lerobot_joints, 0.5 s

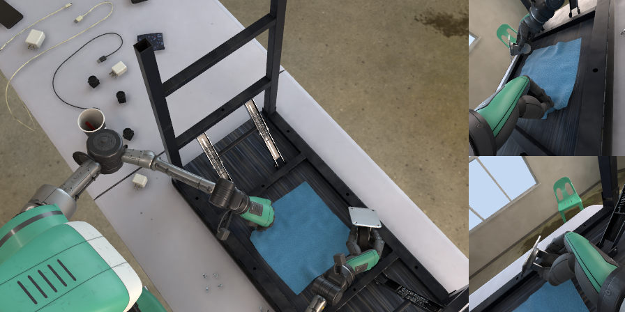R joints 56 33 -35 71 25 -24 97, 793 -229 817, 63 67 -39, 73 -68 0, 32, tips 14 22 124, 18 69 125, 4 69 125, -13 68 122, -28 64 109. L joints 90 28 -85 91 65 -52 19, 583 -31 771, 1 0 -100, -68 74 0, 0, tips 13 -48 121, 21 -45 124, 4 -47 124, -12 -47 122, -28 -49 110. Torso joints 145. Camera 247 -386 2340, 24 33 -91, 79 -61 -2
{"right_j1.pos": 55.7, "right_j2.pos": 32.8, "right_j3.pos": -34.8, "right_j4.pos": 71.1, "right_j5.pos": 25.1, "right_j6.pos": -24.0, "right_j7.pos": 97.0, "right_grip.pos": 33, "right_thumb_x.pos": 13.9, "right_thumb_y.pos": 22.0, "right_thumb_z.pos": 124.1, "right_index_x.pos": 18.3, "right_index_y.pos": 68.9, "right_index_z.pos": 125.3, "right_middle_x.pos": 3.9, "right_middle_y.pos": 68.8, "right_middle_z.pos": 125.0, "right_ring_x.pos": -13.1, "right_ring_y.pos": 68.3, "right_ring_z.pos": 121.6, "right_little_x.pos": -27.8, "right_little_y.pos": 64.2, "right_little_z.pos": 109.0, "left_j1.pos": 90.3, "left_j2.pos": 28.3, "left_j3.pos": -85.3, "left_j4.pos": 91.3, "left_j5.pos": 65.3, "left_j6.pos": -52.4, "left_j7.pos": 19.3, "left_grip.pos": 0, "left_thumb_x.pos": 13.0, "left_thumb_y.pos": -48.4, "left_thumb_z.pos": 121.5, "left_index_x.pos": 21.1, "left_index_y.pos": -45.4, "left_index_z.pos": 123.9, "left_middle_x.pos": 3.6, "left_middle_y.pos": -46.7, "left_middle_z.pos": 124.4, "left_ring_x.pos": -12.5, "left_ring_y.pos": -47.0, "left_ring_z.pos": 121.7, "left_little_x.pos": -28.0, "left_little_y.pos": -48.5, "left_little_z.pos": 109.5, "t1.pos": 144.9}

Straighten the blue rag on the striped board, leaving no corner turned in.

{"right_j1.pos": 55.7, "right_j2.pos": 32.8, "right_j3.pos": -34.7, "right_j4.pos": 71.2, "right_j5.pos": 25.1, "right_j6.pos": -24.0, "right_j7.pos": 97.1, "right_grip.pos": 17, "right_thumb_x.pos": 16.5, "right_thumb_y.pos": 69.1, "right_thumb_z.pos": 102.1, "right_index_x.pos": 19.7, "right_index_y.pos": 40.6, "right_index_z.pos": 114.5, "right_middle_x.pos": 4.8, "right_middle_y.pos": 53.8, "right_middle_z.pos": 119.2, "right_ring_x.pos": -11.7, "right_ring_y.pos": 60.1, "right_ring_z.pos": 119.2, "right_little_x.pos": -27.0, "right_little_y.pos": 64.3, "right_little_z.pos": 109.0, "left_j1.pos": 92.3, "left_j2.pos": 26.9, "left_j3.pos": -83.7, "left_j4.pos": 90.1, "left_j5.pos": 67.4, "left_j6.pos": -54.7, "left_j7.pos": 18.4, "left_grip.pos": 0, "left_thumb_x.pos": 22.0, "left_thumb_y.pos": -85.0, "left_thumb_z.pos": 95.2, "left_index_x.pos": 17.7, "left_index_y.pos": -21.8, "left_index_z.pos": 109.4, "left_middle_x.pos": 5.9, "left_middle_y.pos": -33.7, "left_middle_z.pos": 116.5, "left_ring_x.pos": -12.4, "left_ring_y.pos": -47.3, "left_ring_z.pos": 121.7, "left_little_x.pos": -27.9, "left_little_y.pos": -48.5, "left_little_z.pos": 109.5, "t1.pos": 145.0}
